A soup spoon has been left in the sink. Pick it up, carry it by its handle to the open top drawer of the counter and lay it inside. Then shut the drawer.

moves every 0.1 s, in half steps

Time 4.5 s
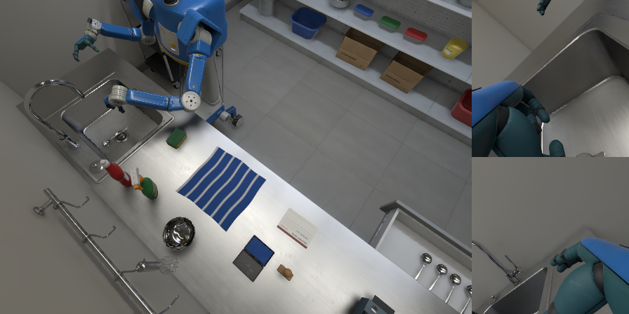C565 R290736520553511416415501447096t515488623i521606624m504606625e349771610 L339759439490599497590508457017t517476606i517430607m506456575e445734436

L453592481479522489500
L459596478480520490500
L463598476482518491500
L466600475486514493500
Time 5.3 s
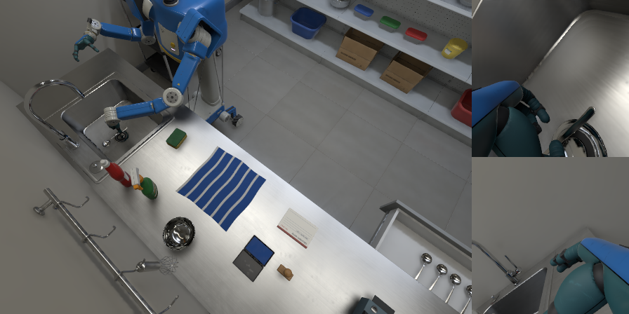C565 R290736520553511416415501447096t515488623i521606624m504606625e349771610 L326796429499598480579489440017t517476606i517430607m506456575e422737445

L498514496
hold
hold
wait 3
L504494501
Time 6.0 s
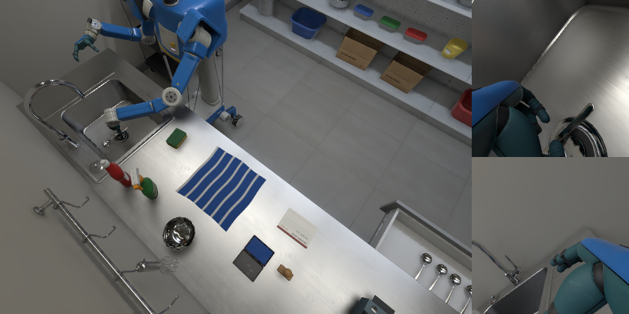C565 R290736521553511416415501447096t515488623i521606624m504606625e349771610 L326797429498598479579488440017t517476606i517430607m506456575e421738446

hold
hold
hold
L503498499501498498500
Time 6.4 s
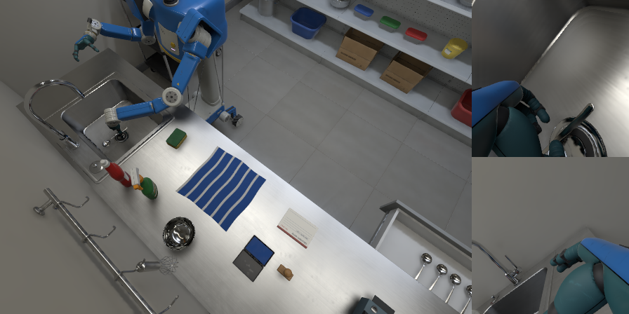C565 R290736521553511416415501447096t515488623i521606624m504606625e349771610 L326797429498598479579488440017t517476606i517430607m506456575e421738446

L503502499504498498500
L503506502506498494500
L503508502509498494500
L503508499510498492500
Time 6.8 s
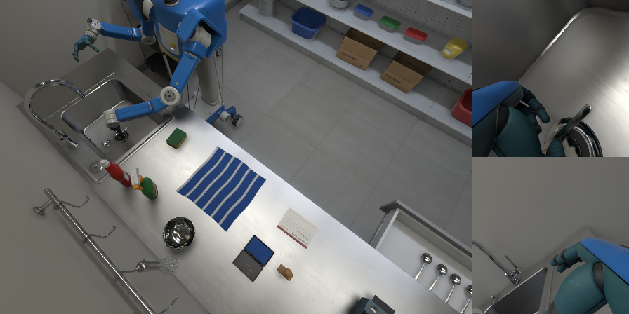C565 R290736521553511416415501447096t515488623i521606624m504606625e349771610 L326799429503599484580488441017t517476606i517430607m506456575e419737447

L503508499509498494500
L503508502505500496500
L504508501
L503508499
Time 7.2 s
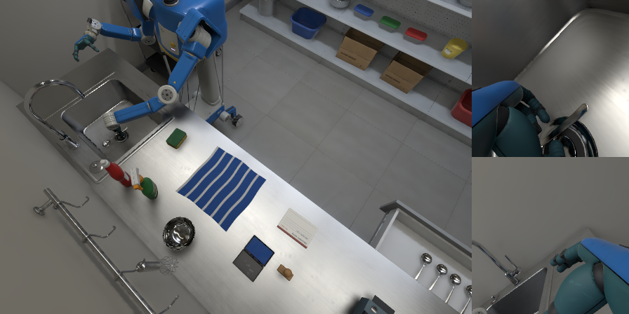C565 R290736521553511416415501447096t515488623i521606624m504606625e349771610 L326801429505599487579488440017t517476606i517430607m506456575e416736448

L502510501
L502510501
L503510502
L504508501
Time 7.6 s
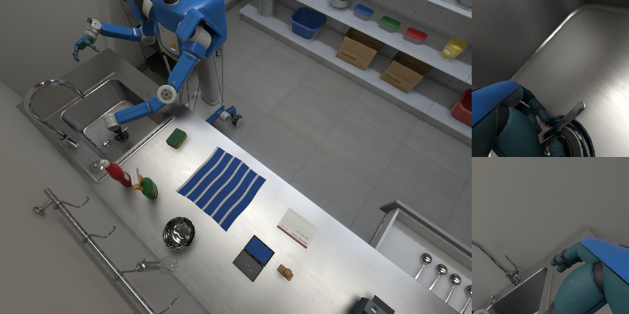C565 R290736521553511416415501447096t515488623i521606624m504606625e349771610 L326804429505599487579488440017t517476606i517430607m506456575e415737449

L503510499
L503510499
L504496501i500500501
hold
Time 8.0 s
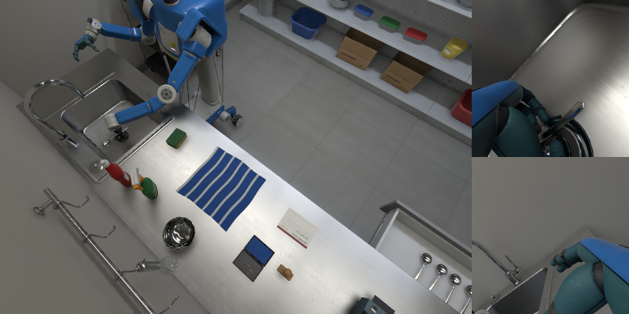C565 R290736521553511416415501447096t515488623i521606624m504606625e349771610 L326804429505599487579488440017t517476606i517430607m506456575e415737450

L503496499
hold
Li499500501
hold
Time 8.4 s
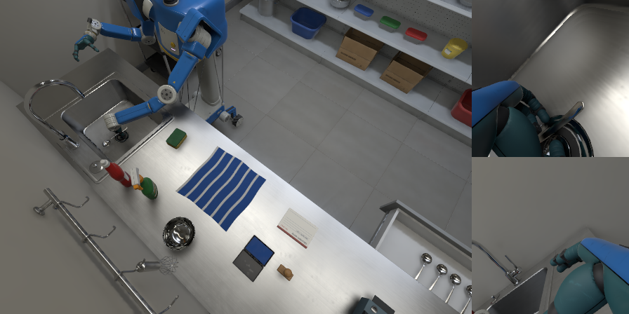C565 R290736521553511416415501447096t515488623i521606624m504606625e349771610 L326804429505599487579488440017t517476606i517431608m506456575e415737450

L503498499496500502500t500495500i500505500
L503500499491500506500
L504500501487500508500i501505500
L504500501486500510500i500505500
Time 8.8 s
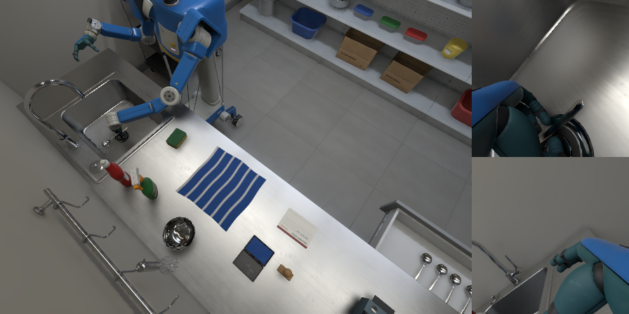C565 R290736521553511416415501447096t515488623i521606624m504606625e349771610 L326804429501598481580488441010t517471606i518436608m506456575e418739449

L504502501490500508500t500499500i500505500
Lt500503500i501505500
Li501504500
Li500504501
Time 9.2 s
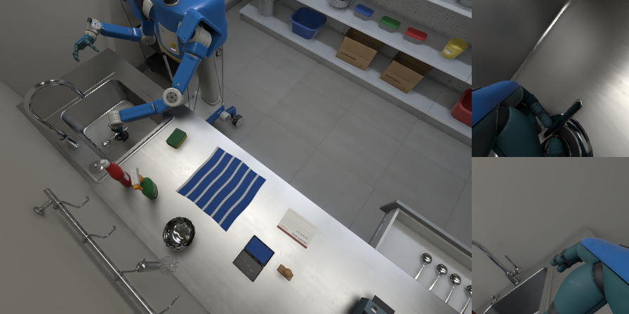C565 R290736521553511416415501447096t515488623i521606624m504606625e349771610 L326804429498597478580488441009t517473606i519441607m506456575e421741448

Li500504501
Li500504501
Li501504500
Li501505500
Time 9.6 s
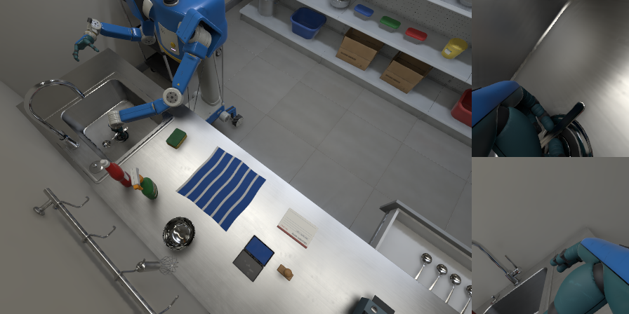C565 R290736521553511416415501447096t515488623i521606624m504606625e349771610 L326804429498597478580488441007t517474606i519446608m506456575e421741448

Lt500498499i500501499m500500499
Lt500494498i500503498m500500497
Lt501490498i501505497
Lt501492498i501506497m500500497
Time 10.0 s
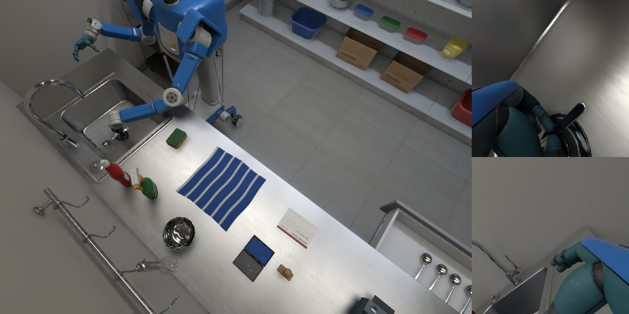C565 R290736521553511416415501447096t515488623i521606624m504606625e349771610 L326804429499597478580488442001t517468605i520449606m506456572e421741448

Lt501495499i501505499m500500497
Lt500497498m500500497
L500498500t500501500i501503499m500500497
L499492502m500500497
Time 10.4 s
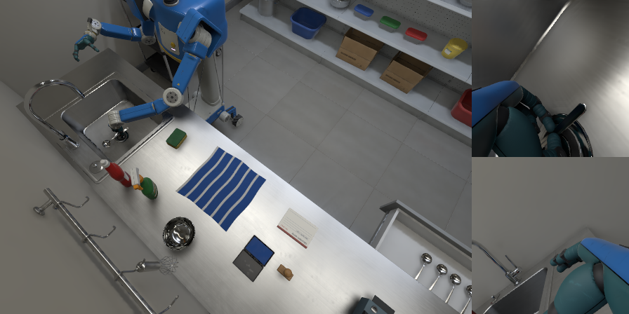C565 R290736521553511416415501447096t515488623i521606624m504606625e349771610 L326804429499597478580488442000t518467606i520449607m507456568e421740448

L499480502i500503498m500500499
L502470501t500497499i500504498
L503462499m500500501
L503464499
